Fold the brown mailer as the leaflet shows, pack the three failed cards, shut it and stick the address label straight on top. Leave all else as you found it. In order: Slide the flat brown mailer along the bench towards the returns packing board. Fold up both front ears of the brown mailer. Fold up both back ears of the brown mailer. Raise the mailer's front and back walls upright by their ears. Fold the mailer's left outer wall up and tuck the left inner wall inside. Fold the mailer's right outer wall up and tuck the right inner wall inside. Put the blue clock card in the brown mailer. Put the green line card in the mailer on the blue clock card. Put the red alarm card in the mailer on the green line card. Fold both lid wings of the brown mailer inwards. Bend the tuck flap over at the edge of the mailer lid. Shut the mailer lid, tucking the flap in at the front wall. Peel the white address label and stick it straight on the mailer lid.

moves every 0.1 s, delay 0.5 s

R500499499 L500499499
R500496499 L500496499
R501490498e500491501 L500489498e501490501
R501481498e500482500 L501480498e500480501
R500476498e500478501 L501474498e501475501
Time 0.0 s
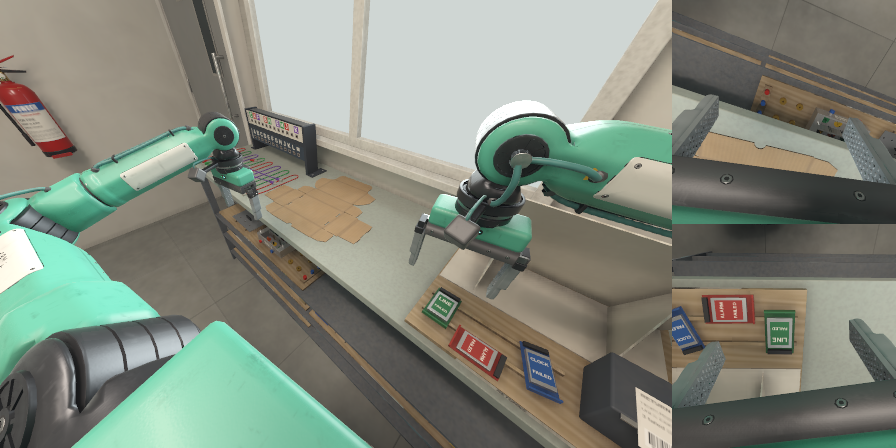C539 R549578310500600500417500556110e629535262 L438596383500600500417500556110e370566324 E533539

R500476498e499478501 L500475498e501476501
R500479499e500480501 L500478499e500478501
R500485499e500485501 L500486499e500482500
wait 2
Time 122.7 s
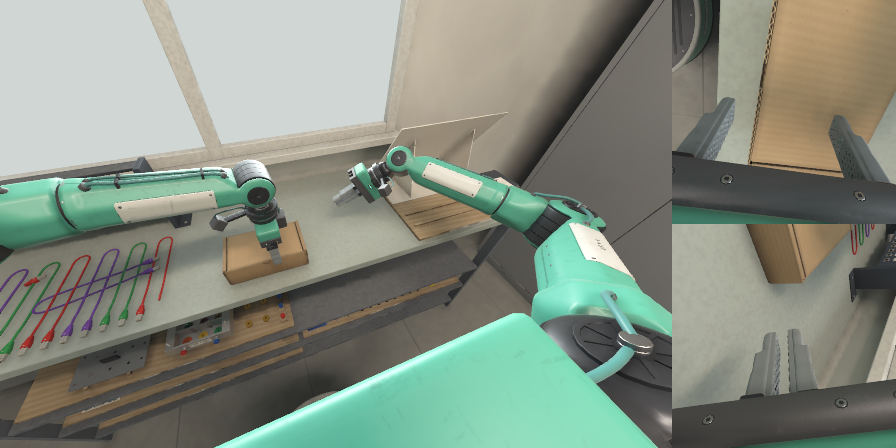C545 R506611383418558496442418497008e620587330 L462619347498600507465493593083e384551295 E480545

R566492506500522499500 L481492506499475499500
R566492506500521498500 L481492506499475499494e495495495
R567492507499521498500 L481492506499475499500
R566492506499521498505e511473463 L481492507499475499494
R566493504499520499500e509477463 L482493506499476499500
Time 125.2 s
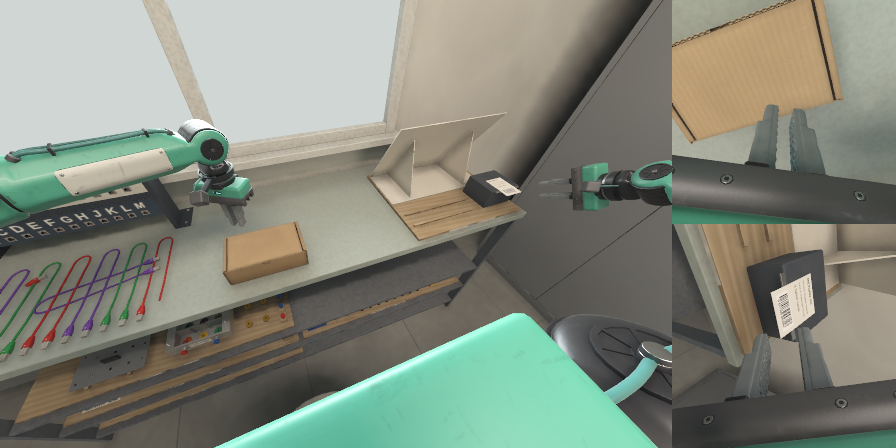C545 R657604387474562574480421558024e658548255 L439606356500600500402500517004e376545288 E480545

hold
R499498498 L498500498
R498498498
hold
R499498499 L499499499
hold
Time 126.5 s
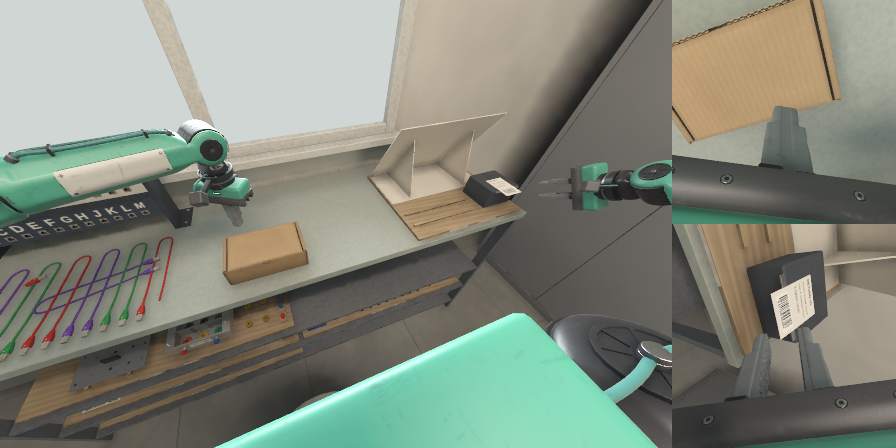C545 R657604387474562574480421559024e658548255 L439606356500600500402500517000e375545288 E480545

R495512515511501504500
R493511518510500503500
R492508520507500502500
R492505517
R494502510501500501493e497510513
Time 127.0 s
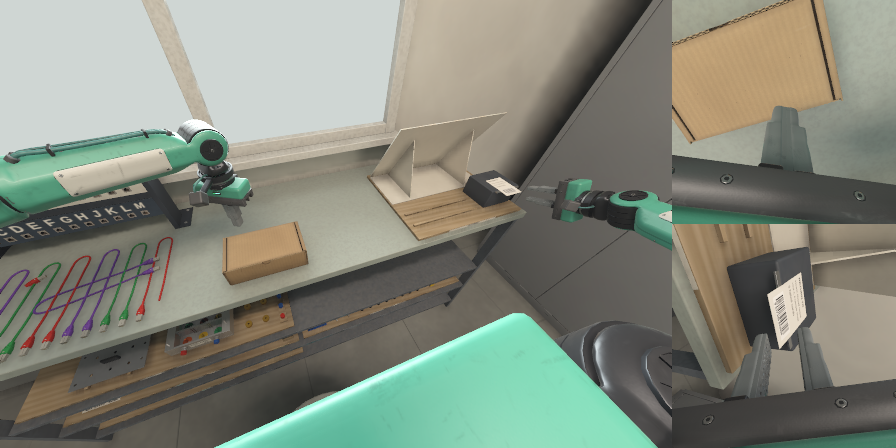C545 R657613394470541586487409538024e659566257 L439606356500600500402500517000e375545288 E480545

R497499503e498507506
R499498500500500500493
hold
R500498498500500500496
hold
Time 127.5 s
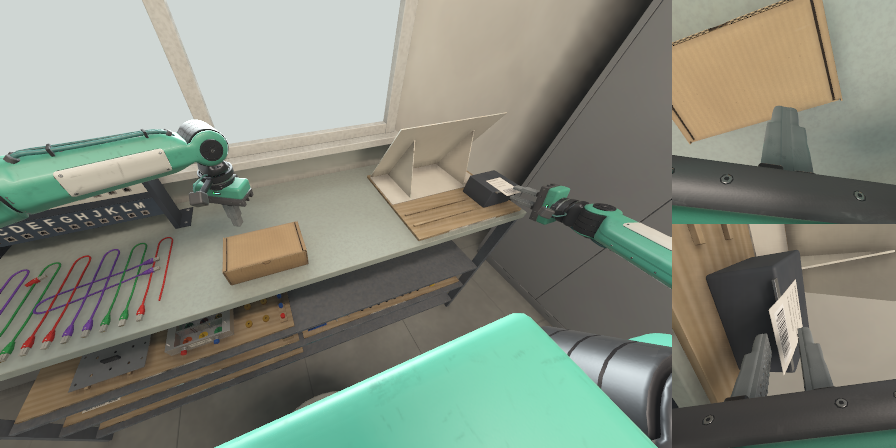C545 R654618404469526591491403525024e657581264 L439606356500600500402500517000e375545288 E480545

R499498499500500500497
hold
hold
hold
R502494495495500498500
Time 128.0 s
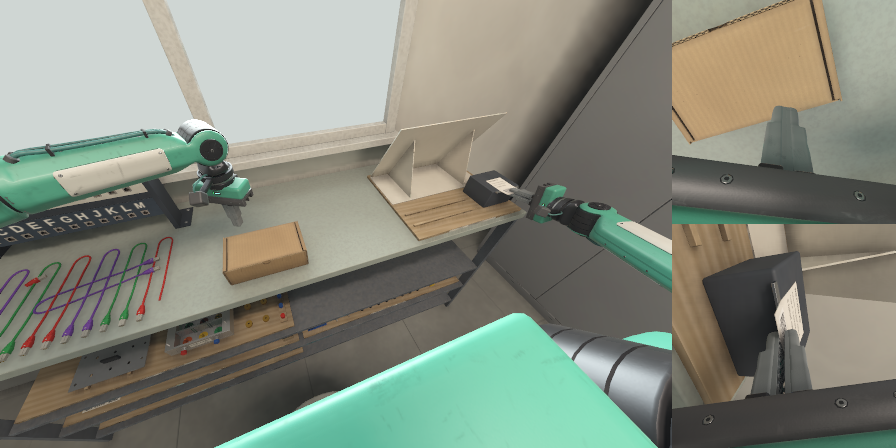C545 R654619406469526591492403525003e656583265 L439606356500600500402500517000e375545288 E480545

R503487491491500496500
R500481490489500496500
R496481492489500496500
R491482495489500496500
R482482499488500496500e500471509 Le502501502
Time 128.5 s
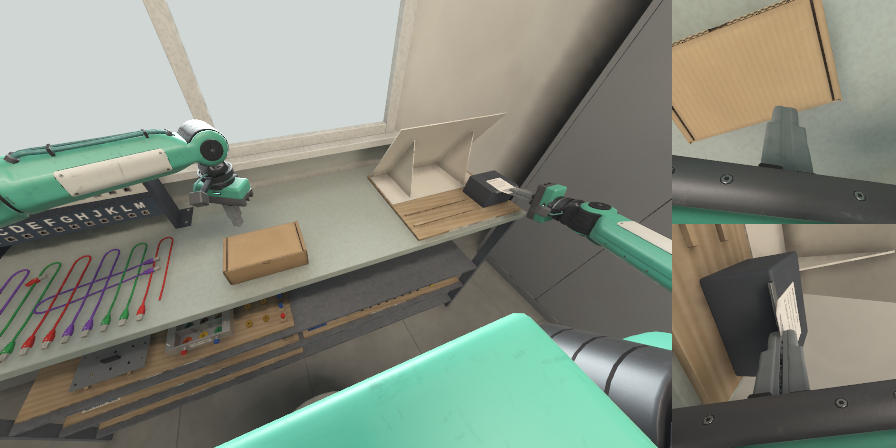C545 R654618406469525592492403524000e656583265 L439606356500600500402500517000e376545288 E480545

R472482503488500496500
R461481508488501496500
R453482511488501496500
R449484508490501496500
R448487503492501497500
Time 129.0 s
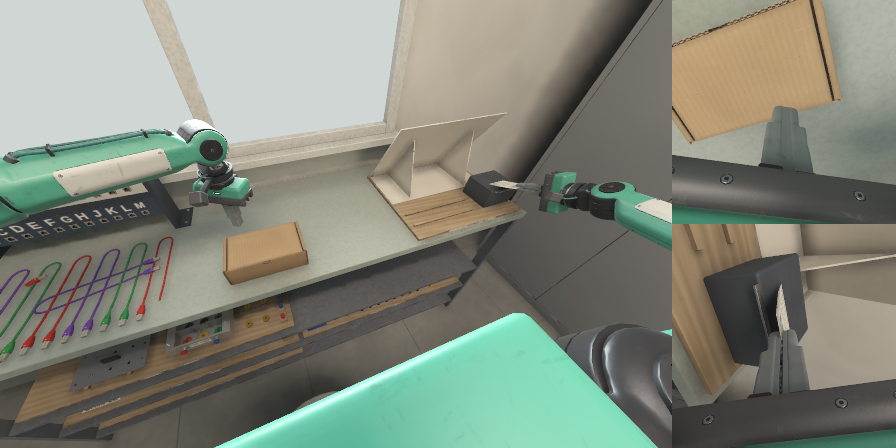C545 R653611402471544585486410542000e659564265 L439606356500600500402500517000e375545288 E480545

R448490496495500498500
R447493490497500499500e498507512
R446496486498500500500
R445497485499500500500
R444499484499500500500
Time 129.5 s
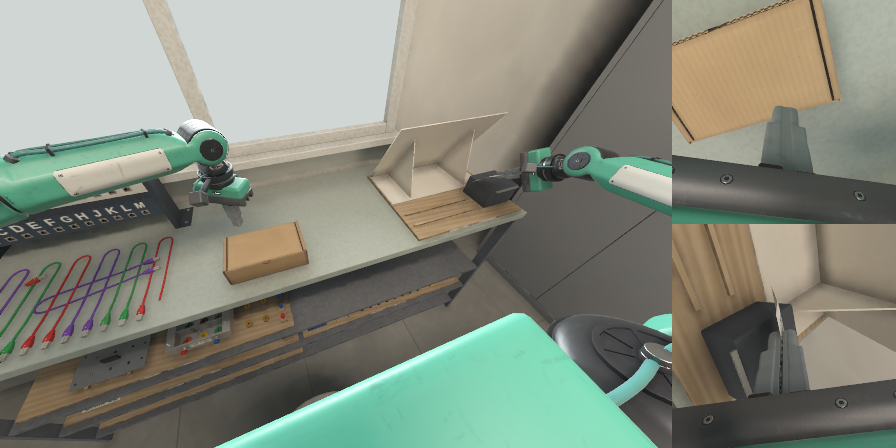C545 R633603406476563574480423560000e657554273 L439606356500600500402500517000e376545288 E480545

R444498484499500500500
R445498484
R445498484499500500500
R446498484499499500500
R445498484498499500500
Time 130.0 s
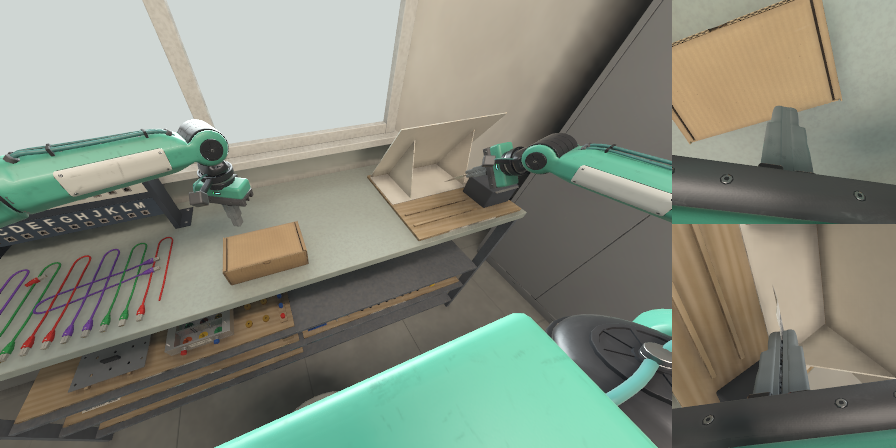C545 R605601402478568570479427565000e656556279 L439606356500600500402500517000e376545288 E480545

R445498483
R445499483499500500500
R446499482
R446499481e476514540
R446500480e471513542
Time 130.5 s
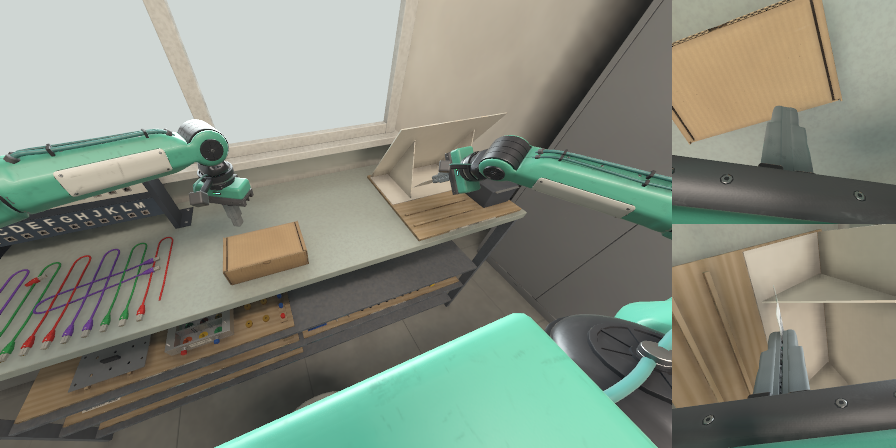C545 R576600395478569569478428566000e653560289 L439606356500600500402500517000e376545288 E480545

R446500480e467513543
R447501479
R447501479
R447501479
R447501479501500501500e450514538
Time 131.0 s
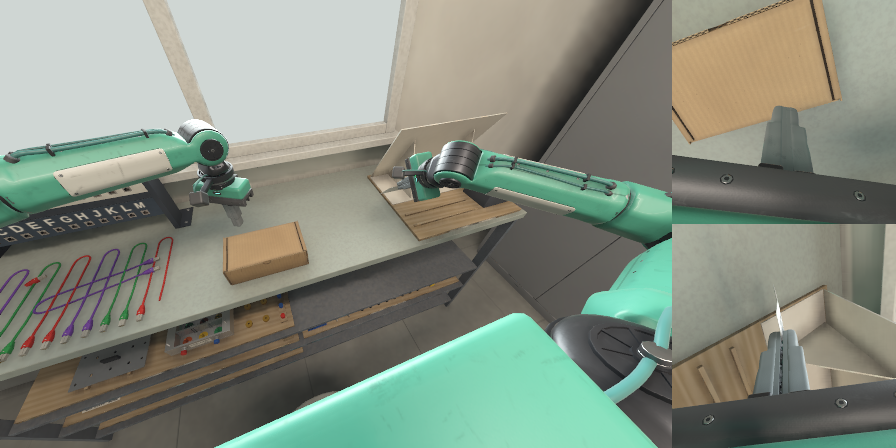C545 R548600386478571567478429567000e644567308 L439606355500600500402500517000e376545288 E480545

R448502477503500501500
R449503476506500502500e444528528
R449505474507500502500e439545521
R450506474508500503500e436557511
R451507474509500503500e435558502
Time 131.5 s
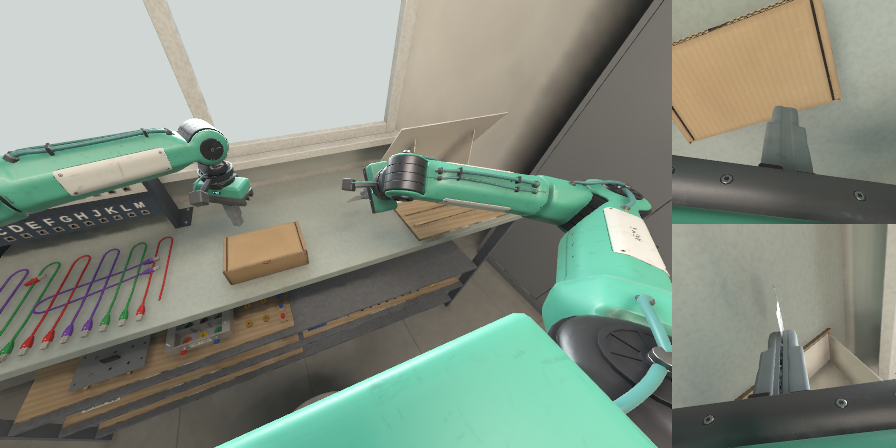C545 R520600376478571567478429567000e624575330 L440606355500600500402500517000e376545288 E480545

R452508474509500503500e435558493
R452510476510500503500e438556485
R452513477510500503500e442555476
R455513478510500503500e449551470
R460512480510500503500e458546465
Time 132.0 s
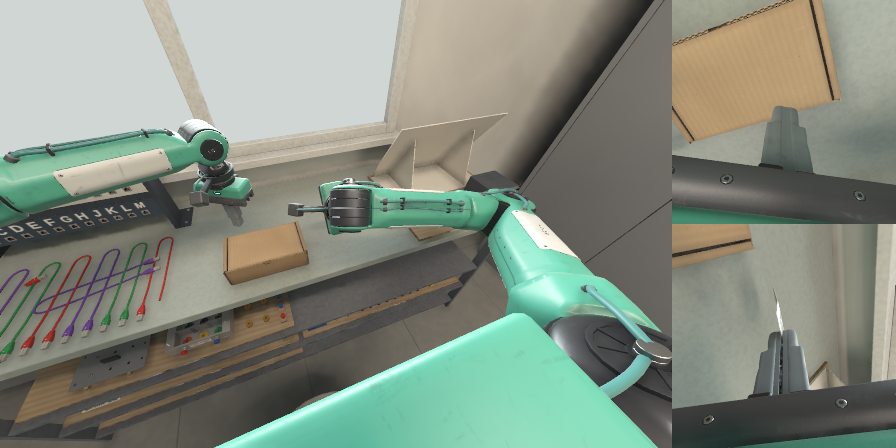C545 R493603364476563574480422560000e594592344 L440606355500600500402500517000e376545287 E480545

R471509485508500503500e471536468
R481505490506500502500e482525476
R491502495e492514486
Re498505495
hold
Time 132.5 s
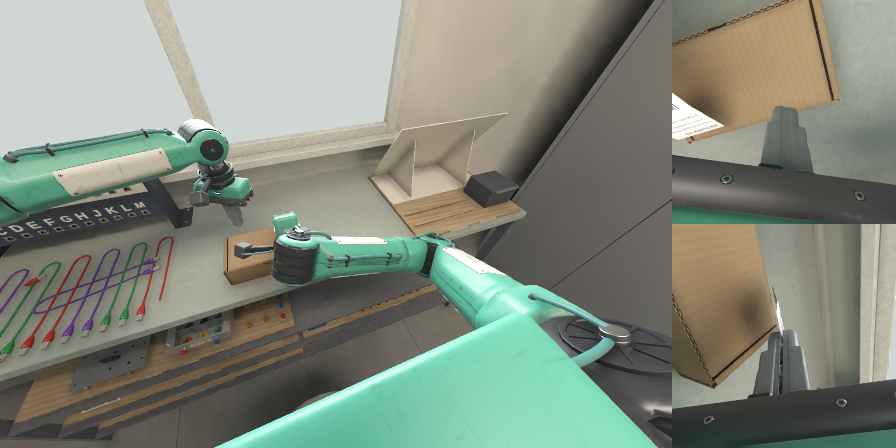C545 R468609352474549583485413546000e563621335 L440606355500600500402500517000e376545287 E480545

hold
hold
hold
R502500500
R503500500
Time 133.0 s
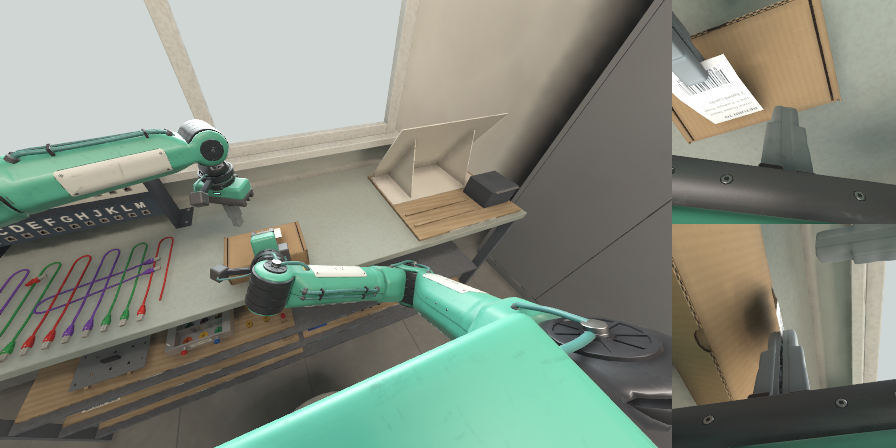C545 R459612348473541587487409539000e553633324 L440606355500600500402500517000e376545288 E480545

hold
hold
hold
R500507498507500503500e508510490 L509506503500501500500
R500515497513501505500e515520479 L517512508500502500500
R501518497514501505500e516523474 L521516511500502500500
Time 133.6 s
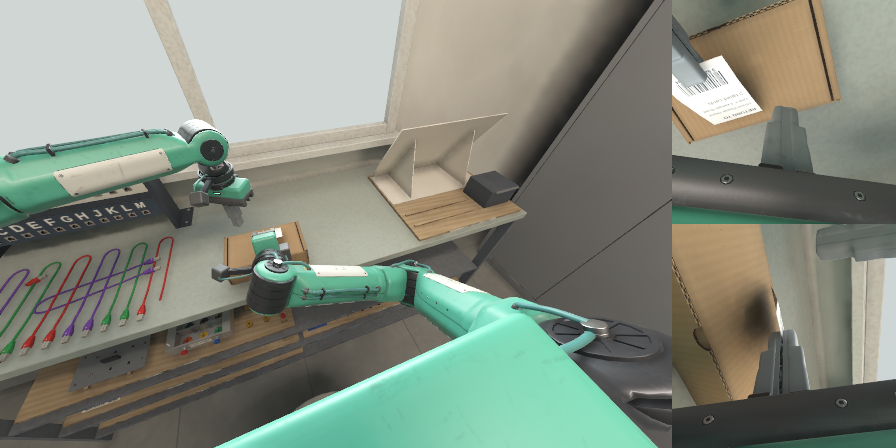C545 R459612348473541587487409539000e554633325 L440606355500600500402500517000e376545288 E480545

R501515497512500504500e514520475 L521516511500502500500
R501512498508500502500e510516480 L519517508
R500508498504500501500e506511486 L517517506
R500503499502500501500e503505493 L515517504
L513517503
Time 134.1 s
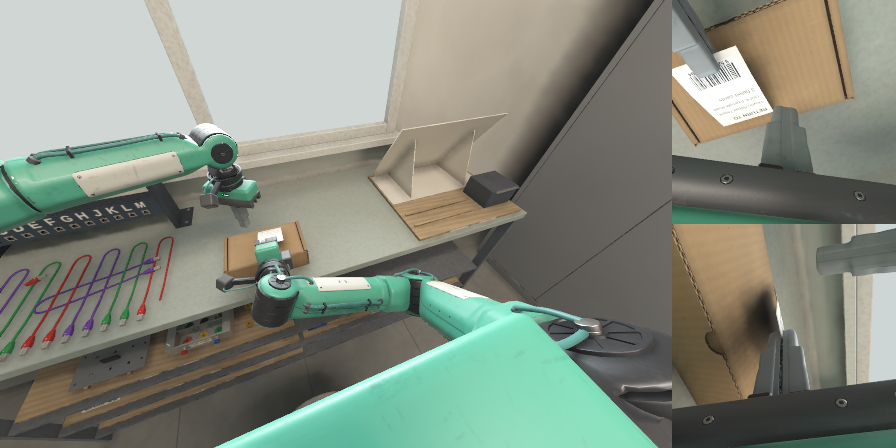C545 R459617348472529591491404528000e557637320 L444609358500600500402500519000e379546290 E480545

L508516501
L504515500e504506503
L502511499
L501507499
L501504499
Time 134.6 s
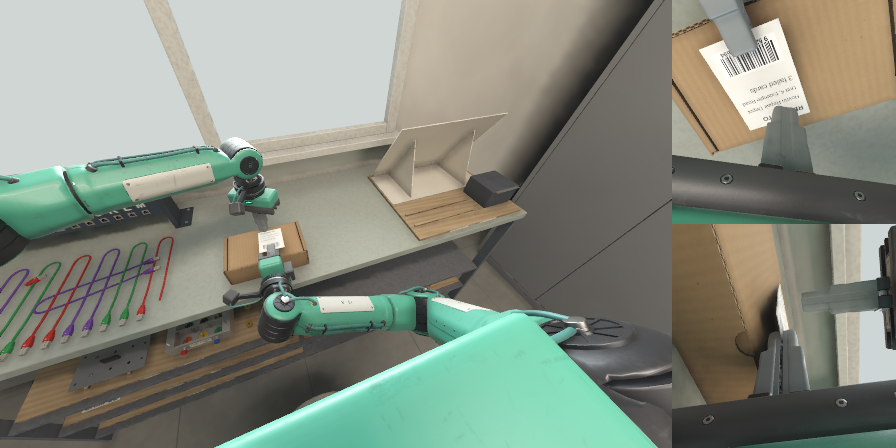C545 R459621347471519594494402518000e561644311 L453619362500600500402500521000e387551297 E480545

hold
hold
R501496498500500500514e499502496
R501493496e497505491
R505493488499500500500e497510483
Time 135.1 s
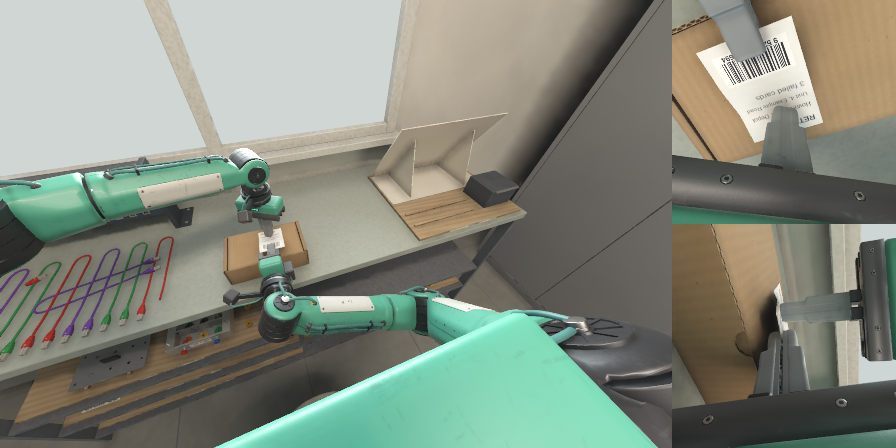C545 R459621348471519594494402518000e561644311 L454624362500600500402500521000e389554298 E480545

R510494482499501500500 L501502499
R518493486499503499500 L501496497
R526491494499505499507e509506490 L503490492
R535489506499506498500e515503493 L505491484
R540486515500507498517e519502494 L507497478
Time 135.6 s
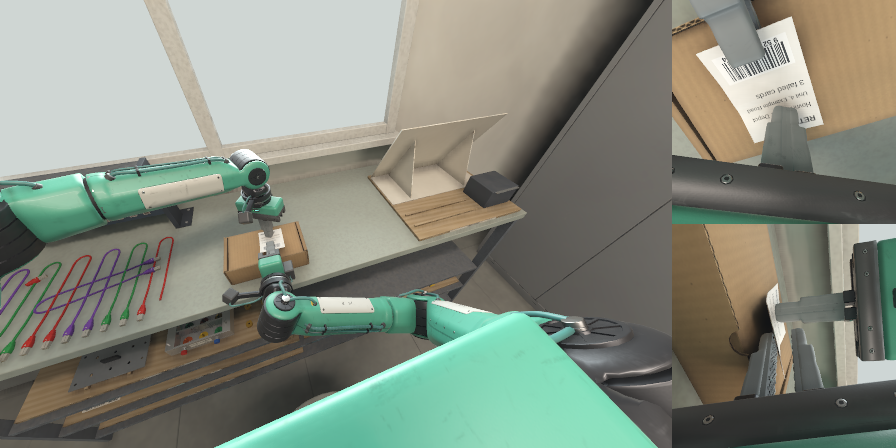C545 R460620347471519594494402518014e560645310 L455624362500600500402500520000e389554299 E480545

R541486524500508498500 L506506483
R539488528500507498517 L503511492
R537488529501506499500e525491511 L501509498
R534489527501506499504e524490512 L500502499
R526491521501505499500e517491510 L501495497
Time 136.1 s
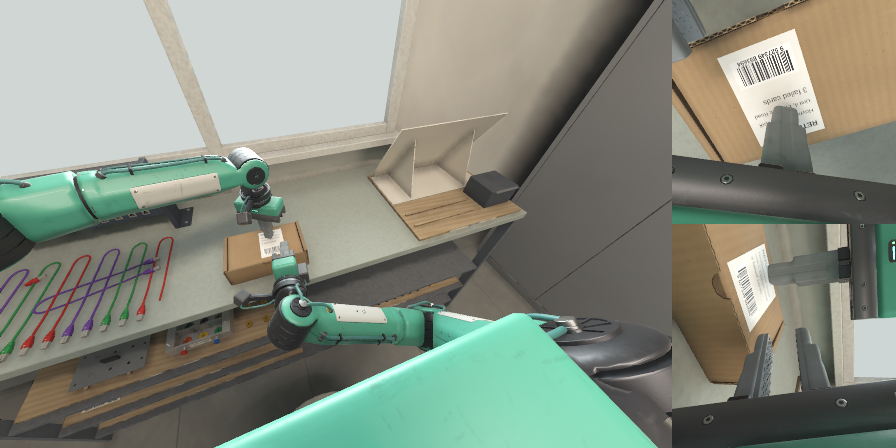C545 R472616344478522595494402521031e564649303 L456622358500600500402500520000e388552297 E480545

R517494514500503499500 L502489493
R508496506 L505489485
L507497478
L505507483
R500499499 L502513492
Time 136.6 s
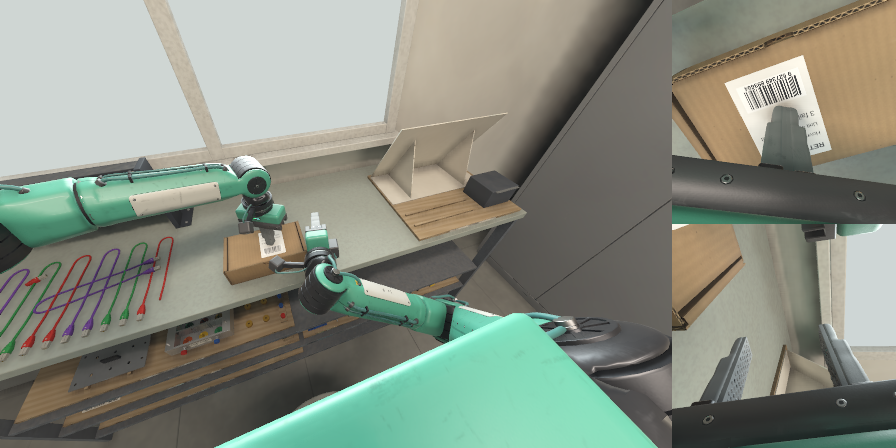C545 R491610358490522597494403522060e576646306 L457625355500600500402500521000e386553297 E480545

L501510497
hold
hold
hold
hold
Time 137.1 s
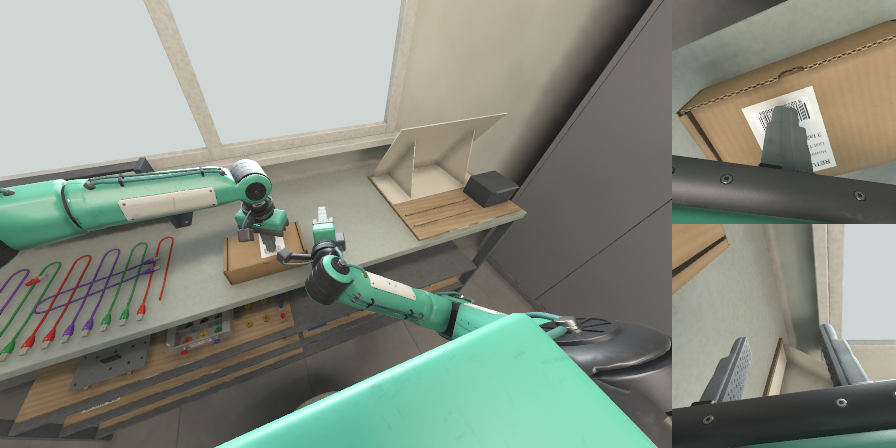C545 R494609361492522597494403522060e579645307 L459624348500600500402500521000e384552296 E480545

R499500499
hold
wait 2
L499490499e498493498
L495477498499501499514e495487495
L487466496e490482490
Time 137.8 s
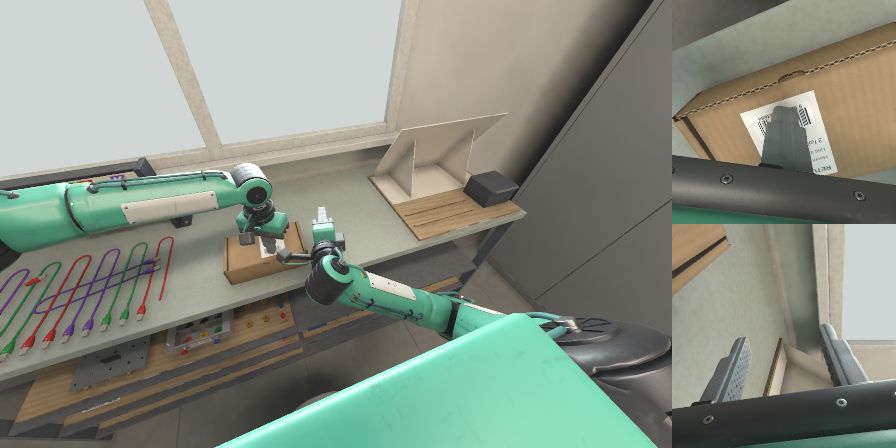C545 R494609361492522597494403522060e579645307 L459625348500600501402499520000e384553295 E480545

L478466492500500500534
L468466489
L462466486500500500521
L461468485
L464471486500500500506
L472477490
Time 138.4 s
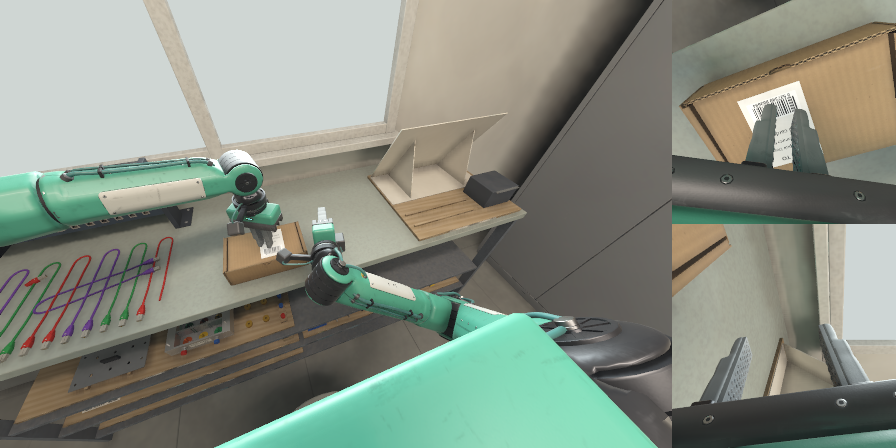C545 R494609361492522597494403522060e579645307 L455616347500600500402500521024e382549293 E480545

L482485493e491493487
L492492496
hold
L500500499
hold
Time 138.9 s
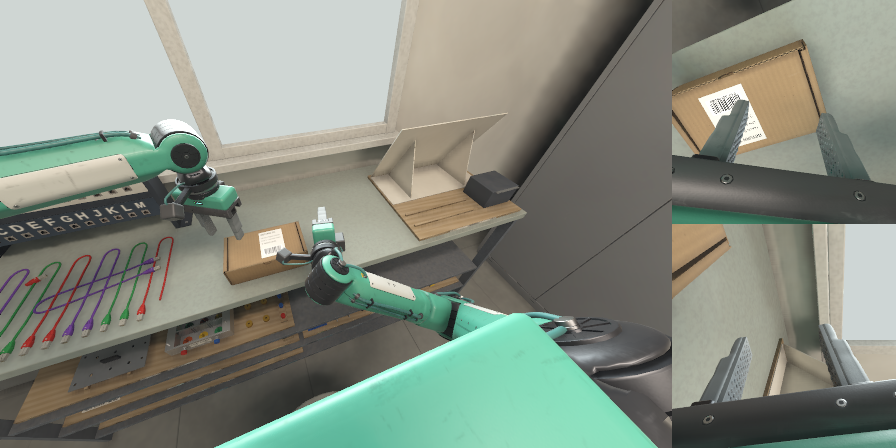C545 R494609361492522597494403522060e579645307 L437599341501600501402500521060e369542279 E480545

hold
hold
L502499499
L502499500
hold
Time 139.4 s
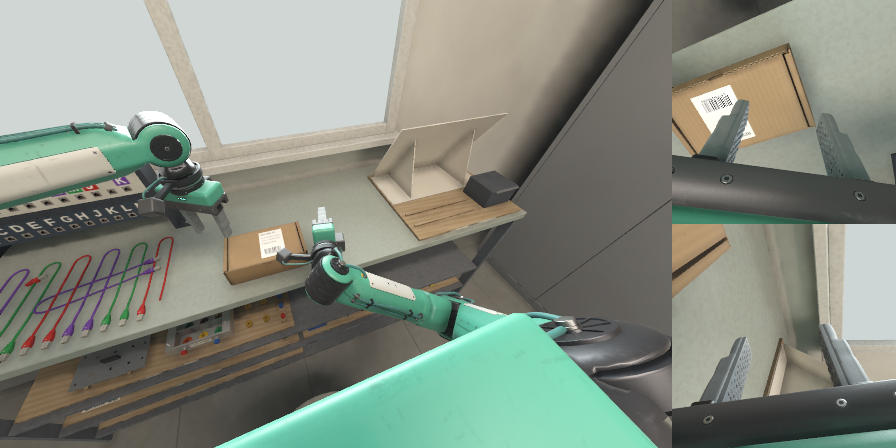C545 R494609361492522597494403522060e579645307 L433597339500600500402500521060e366540275 E480545

hold
hold
hold
hold
hold
hold
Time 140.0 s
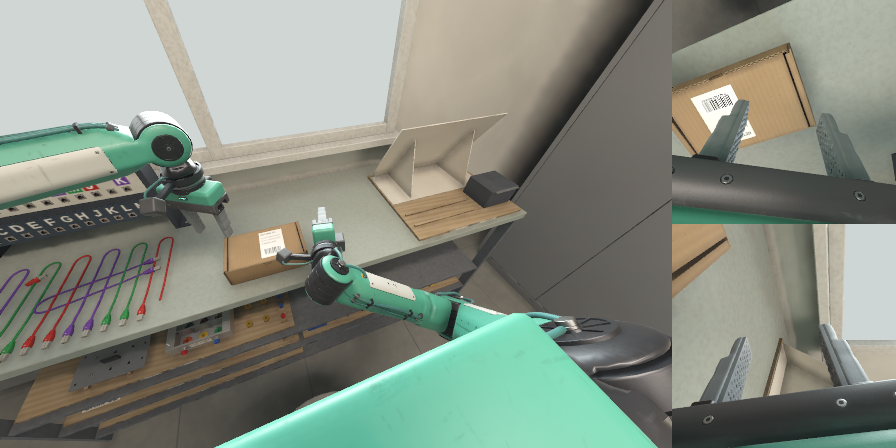C545 R494609361492522597494403522060e579645307 L434597340500600500402500521060e366540276 E480545

hold
hold
hold
hold
hold
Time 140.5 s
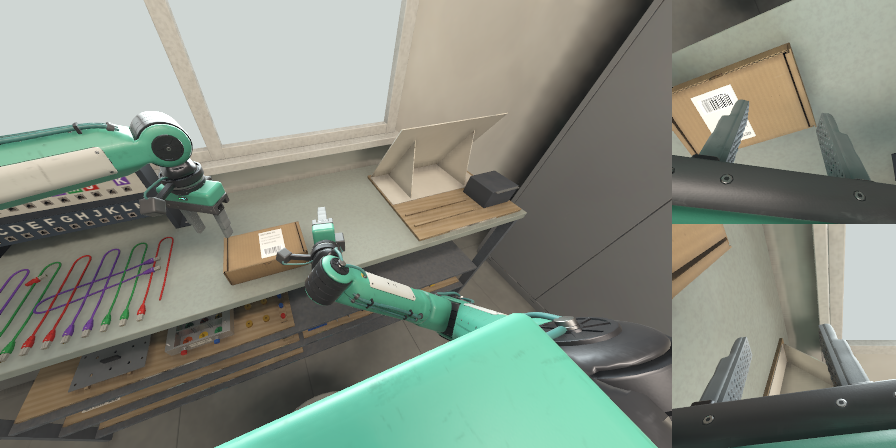C545 R494609361492522597494403522060e579645307 L434597340500600500402500521060e366540276 E480545

hold
hold
hold
hold
hold
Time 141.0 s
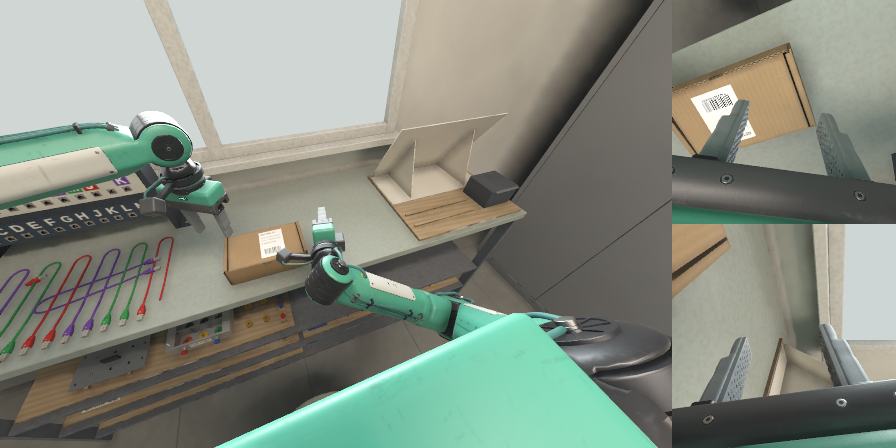C545 R494609361492522597494403522060e579645307 L434597340500600500402500521060e366540276 E480545

done
